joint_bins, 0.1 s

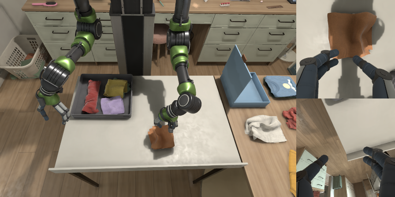R joints 11 -11 112 -36 -80 -81, 465 -351 161, 42 0 -91, 20 98 9, 77, tips 0 -48 145, 12 46 146, -12 46 146. L joints 2 2 86 40 -91 86, 472 161 74, 0 -1 -100, -4 -100 1, 30, tips 0 24 146, 12 -23 146, -12 -23 146. Torso joints 777. Base. Camera 828 35 868, -55 5 -83, 4 100 3

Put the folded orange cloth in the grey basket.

128 128 128 128 128 128 157 128 128 128 128 128 128 128 128 128 129 132 120 127 131 125 60 128 128 128 128 128 128 128 128 128 128 128 128 128
